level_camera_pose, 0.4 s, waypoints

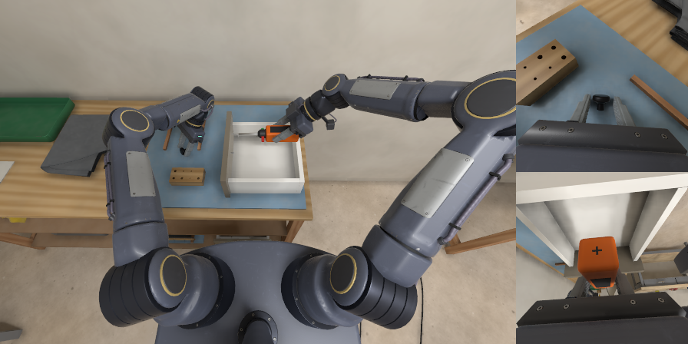R 60 555 467, -69 73 -1, 0 -1 -100, 42. L -297 718 519, -45 81 -37, -63 0 77, 42. Base. Head 0 60. Camera 746, 0 87 50, 100 0 0
R515639367431573499500499400042 L426679380455581463437500577042 B500500500 E500500

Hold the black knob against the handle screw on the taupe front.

R515638367431573499500499400032 L425679379487598489437500578042
